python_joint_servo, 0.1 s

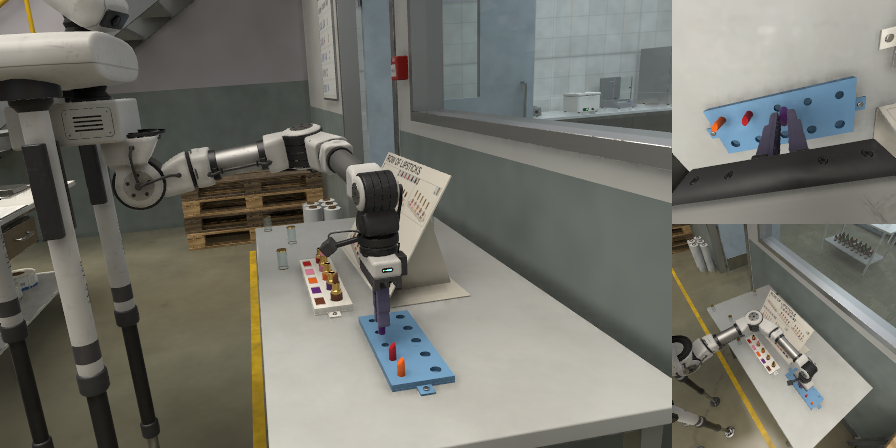R joints -6 98 98 91 82 82 96, 672 -352 60, 0 0 -100, 0 100 0, 11. Torso joints 651. Base. Camera 479 -1170 459, 14 95 -26, 98 -17 -7
arm.servo_j([-0.099, 1.708, 1.704, 1.581, 1.434, 1.434, 1.682])
arm.gripper.move(0.011)
torso.move(0.651)
base.move(0.000, 0.000, 0.000)

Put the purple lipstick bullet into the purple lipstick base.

arm.servo_j([-0.213, 1.747, 1.669, 1.700, 1.407, 1.450, 1.677])
arm.gripper.move(0.009)
